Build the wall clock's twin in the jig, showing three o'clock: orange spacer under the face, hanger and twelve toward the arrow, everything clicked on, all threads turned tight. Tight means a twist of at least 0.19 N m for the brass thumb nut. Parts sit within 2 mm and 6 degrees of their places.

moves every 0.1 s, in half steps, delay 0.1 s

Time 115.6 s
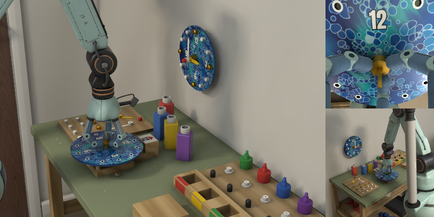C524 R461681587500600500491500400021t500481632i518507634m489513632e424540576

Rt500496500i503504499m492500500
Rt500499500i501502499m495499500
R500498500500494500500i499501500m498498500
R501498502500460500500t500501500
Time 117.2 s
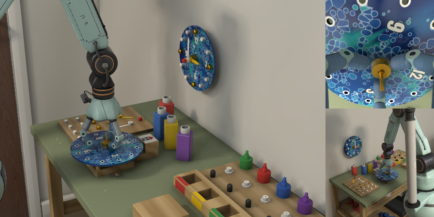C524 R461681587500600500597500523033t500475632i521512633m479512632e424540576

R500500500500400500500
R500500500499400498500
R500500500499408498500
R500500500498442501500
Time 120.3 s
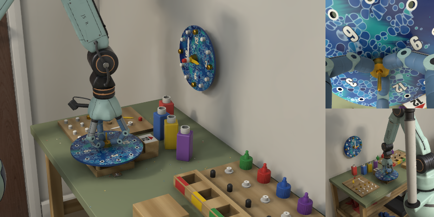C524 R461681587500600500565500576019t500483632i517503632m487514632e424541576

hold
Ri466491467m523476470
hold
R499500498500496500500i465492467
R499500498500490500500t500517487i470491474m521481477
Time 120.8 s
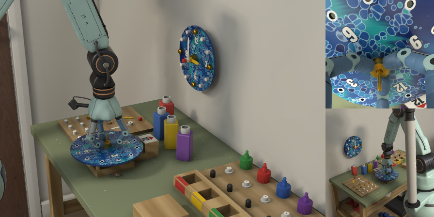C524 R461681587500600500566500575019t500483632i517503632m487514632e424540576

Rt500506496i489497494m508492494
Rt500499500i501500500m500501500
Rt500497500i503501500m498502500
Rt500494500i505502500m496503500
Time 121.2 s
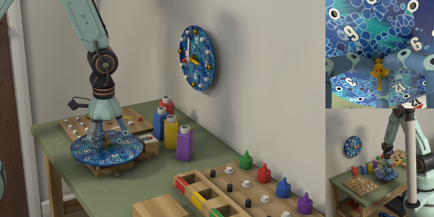C524 R461681587500600500562500578020t500483631i517504633m486514632e424540576

Rt500491501i507507500m491501500
Rt500494501i504507500m492499500
Ri501506500m496497500
hold
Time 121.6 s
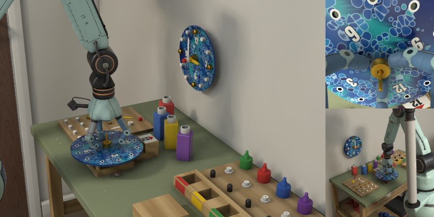C524 R461681587499600500563500578034t500475632i523509633m479515632e424540576

hold
R500498500t500505500i496499500m504497500
R500486500
R500470500t500501500i499500500m500499500
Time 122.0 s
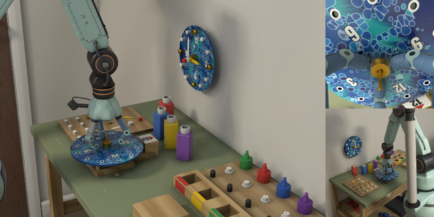C524 R461681587499600500563500578031t500477633i521512633m480512632e424540576

R498462501t500505497i494496496m506497496
R498458505t500499500i499500500m501500500
R497466523500508500500t500504498i493496496m507496497
R494476542500518500500t500498501i501501501m498501502
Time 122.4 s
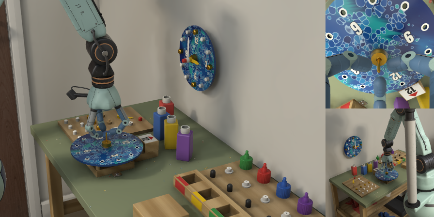C524 R460672588500600500563500577024t500479632i517510631m483510631e418536574

R492486555500526500500t500499501i502501502m498501502
R492492560500532500500
R492498560500534500500t500500501
R491502558501534502500
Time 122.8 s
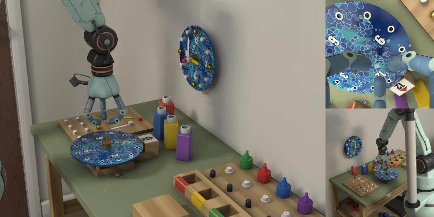C524 R459669600500600499578500563025t500479632i518510633m482511632e415535577

R491504558503536501500
R491506558502538499500
R491512558500536500500
R493516557501536502500
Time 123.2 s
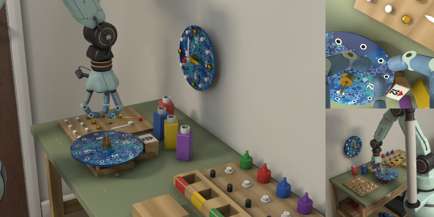C524 R457671612500600499592500539026t500479633i518510633m482511633e415537583

R492522560503536501500
R491528558502534499500
R494542550500526500500
R496550537502516499500
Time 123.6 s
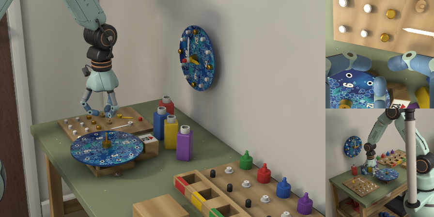C524 R456676625500600499599500515026t500479633i518510633m482511633e418542591

R496546518
R498536505
R500520500
R500506500500500500500
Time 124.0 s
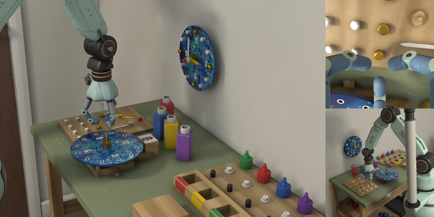C524 R455685628500600500599500510026t500479633i518510633m482511633e422548597

hold
hold
R501508497
R501518497
R499526498
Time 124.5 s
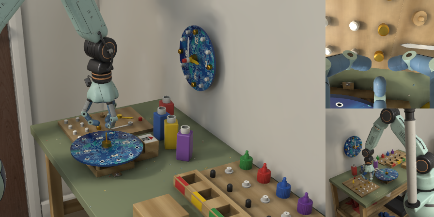C524 R456687628500600500599500510026t500479633i518510633m482511633e423549597

R498530501
R500524500
R500518500
hold
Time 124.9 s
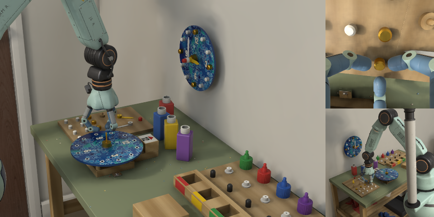C524 R455692628500600500599500510026t500479633i518510633m482511633e425552600

hold
Rt500505500i496497500m504497500
hold
Rt500505500i495497500m504497500
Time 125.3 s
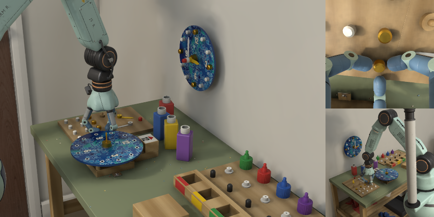C524 R455693628500600500599500510024t500480633i517510633m483510633e426553600

Rt500504500i495498500m504498500
Rt500504500i495498500m504498500
Rt500504500i495497500m505498500
Rt500499500i500500499m505497500
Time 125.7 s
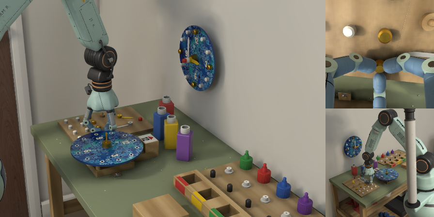C524 R455693628500600500599500510011t500486633i511507634m488507633e426553600

Rt500501499i498498498m501499499
Rt500504497i494496495m505497496
Rm504498496
hold
R500490500t500505497i493496496m505497496
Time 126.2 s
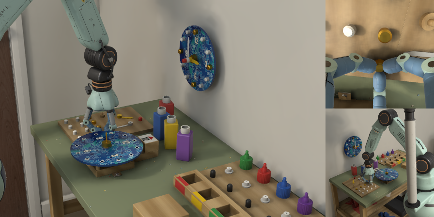C524 R455693628500600500599500510010t500486633i511507633m489506633e426553600

R501474497m506497496
R507450492t500506497i492495495
R513434483t500506496i491494494m507496495
R530428464
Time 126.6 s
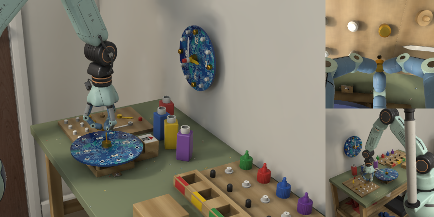C524 R456687627500600500599500510010t500487633i511507633m489506633e423549597

R546430444
R560442427t500507496i491494493m508496494
R566458421t500507495i490493492m509495493
R567476419t500508494i489492491m510494492
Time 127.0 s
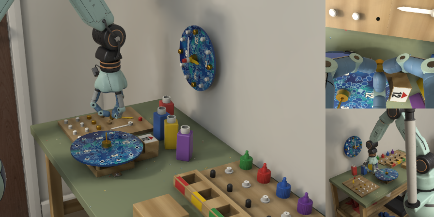C524 R463674618500600500599500510010t500487633i511507634m489506633e420541586

R562490423t500509494i488492491m511494492
R551506436t500507495i490493492m509495493
R537518456t500508495i489492491m510494492
R521526477t500507495i490493492m509495493
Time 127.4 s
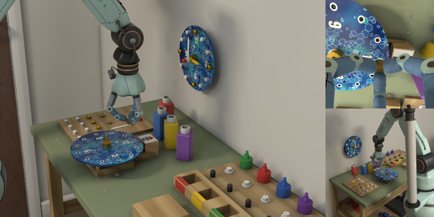C524 R478670600500600501599500510010t500487633i511507634m489506633e424542579

R507528492t500506496i492494493m508496494
R500520500
hold
hold
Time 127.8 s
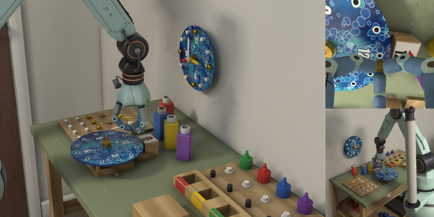C524 R480675597500600500599500510010t500487633i511507633m489506633e428545579

hold
R499508498t500511493i486490488m513493489
R501516497t500514490i481488483m518490484
R501520497t500515489i481487482
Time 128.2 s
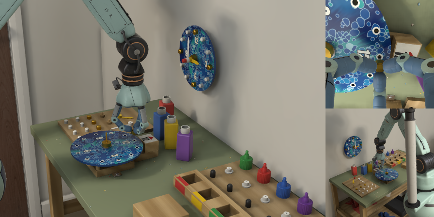C524 R480676597500600500599500510010t500487633i511507633m489506633e429545579

R502518499i480487482m519489483
R502514499t500516488i480487481m519489482
R502510499i479486480m520489482
Rt500517487i479486479m520489481
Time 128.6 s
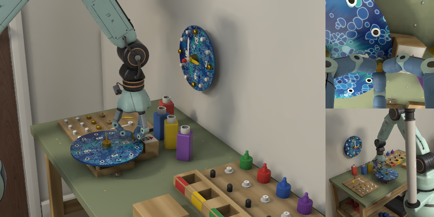C524 R481680596500600500599500510010t500487633i511507633m489506632e431547580

R501504502i478486478m521488480
R499504503t500518486m521488479
R497504502i477485477m522488479
R497504499t500518485i477485476m522487478
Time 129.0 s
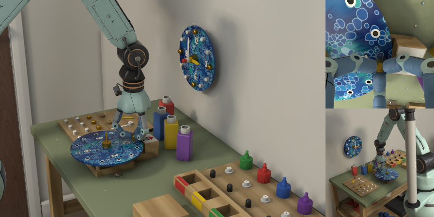C524 R480680597500600500599500510010t500487633i511507633m489506632e431548580

R498504497
R494504494
R490506494t500519484i475484474m523487476
R487512493t500520483i474484473m524486475
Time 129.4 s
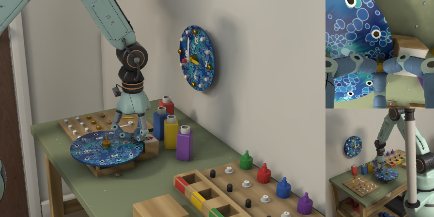C524 R480681596500600500599500510010t500487633i511507633m489506632e431548580

R486520492i474483472m525485474
R486526492t500520483i473483472
R487530493i473483472m525484473
R489528493t500520483i472482471m526483472
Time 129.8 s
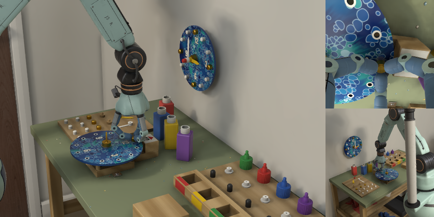C524 R480681596501600501599499510010t500488632i512509633m489508632e432548580

R489526493
R491514496t500520483i471481470m527482472
R494502497i471481469m527482471
R497496499t500521481i471481467m527482469
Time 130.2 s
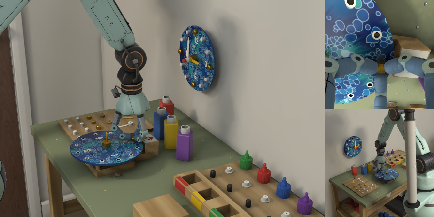C524 R480681596501600501599499510010t500488632i512509633m489508632e431548580

R501492502
R501492502t500523479i470481466m528482467
Rt500522480i471482468m527483469
Rt500519484i474484474m524485475
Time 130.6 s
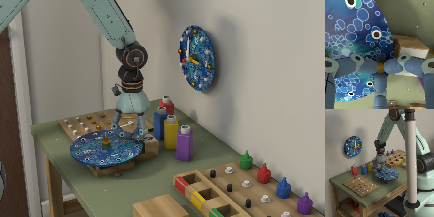C524 R480680596500600500599500510010t500488633i511508633m489507633e431547580

Rt500517485i476485477m522486478
R501500502
R501502502
R501504502t500514489i481488484m518489484
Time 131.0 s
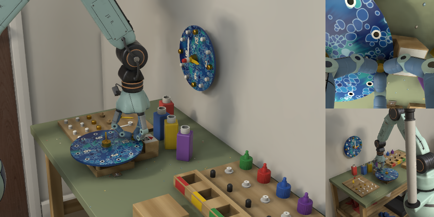C524 R480680597500600500599500510010t500488633i511508633m489507633e431547580

R501504502t500505497i493495496m507496496
Rt500499500i501500500m499500500
Rt500497500i503502500m497502500
Rt500495500i505503500m495503500
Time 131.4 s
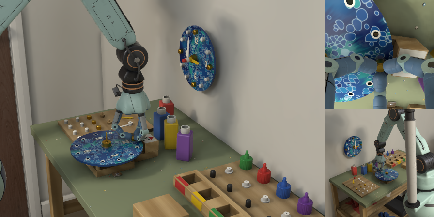C524 R480681597500600500599500510010t500487633i511508633m489507633e432548580

Rt500492500i507503500m493504500
hold
Ri503501499
hold
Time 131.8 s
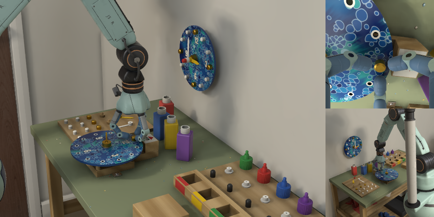C524 R480681597500600500599500510025t500479633i518511633m483511633e432548580

hold
R500498500i500499500
R500486500
R497474502
R487470514
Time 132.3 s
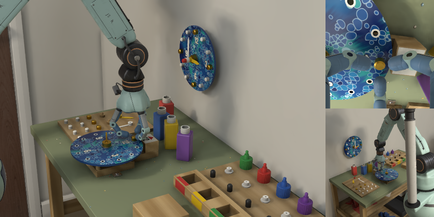C524 R480679597500600500599500510026t500479633i518510633m482511633e431547580

R477470532500502500500
R462476551500504500500
R449482568500506500500
R441490579500508500500
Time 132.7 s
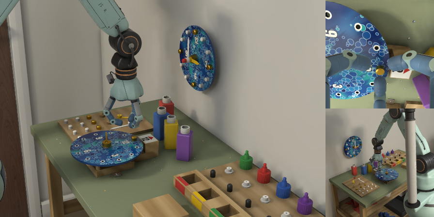C524 R474673605500600500600500508026t500479633i518510633m482511633e425543581

R441496582501508502500
R439504583501508502500
R439512583501508502500
R440520580501508502500
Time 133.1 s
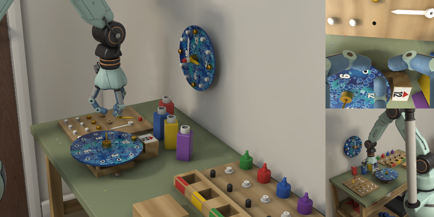C524 R461673623500600500600500502026t500479633i518510633m482511633e419542589

R446528572501506502500
R460536555
R476542534502502499500
R488540516
